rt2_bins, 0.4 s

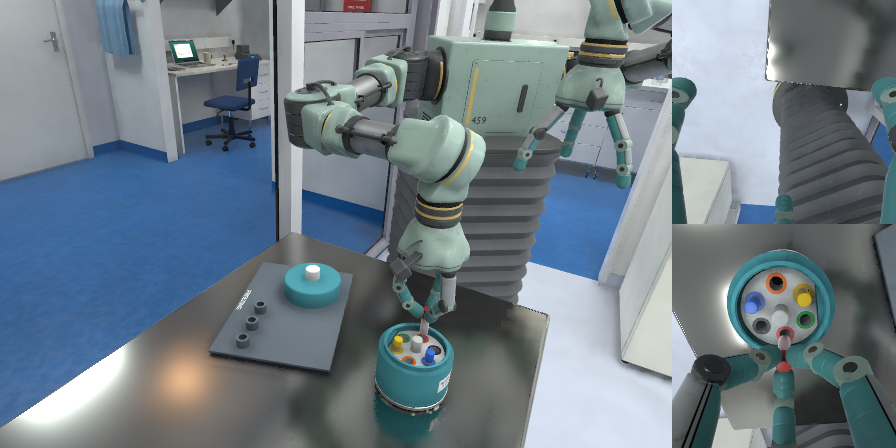R 572 -288 123, -1 5 -100, -97 -26 0, 8, tips 0 -11 146, 9 5 146, -12 7 146. L 451 -43 308, 0 0 -100, 0 -100 0, 142, tips 0 82 147, 71 -41 147, -71 -41 147. Base. Camera 1069 -500 517, -88 13 -45, 12 99 5

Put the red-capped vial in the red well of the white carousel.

0 127 128 116 128 128 128 255 128 128 128 128 128 128 128 128 128 128 128 128 128 128 128 0 128 128 128 128 128 128 128 128 128 128 128 128
